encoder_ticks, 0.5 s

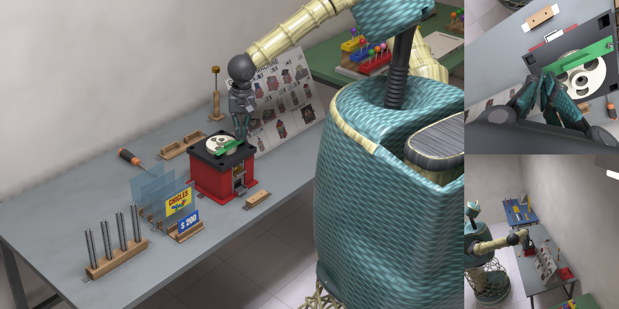R joints 121 23 56 116 -72 -62 -68, 621 8 184, 2 -1 -100, 54 84 0, 8. Torso joints 596. Base. Camera -712 978 1191, 68 -48 -55, -58 -82 0
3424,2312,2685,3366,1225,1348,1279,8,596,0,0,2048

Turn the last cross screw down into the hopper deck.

3491,2270,2605,3379,1297,1415,1932,0,597,0,0,2048
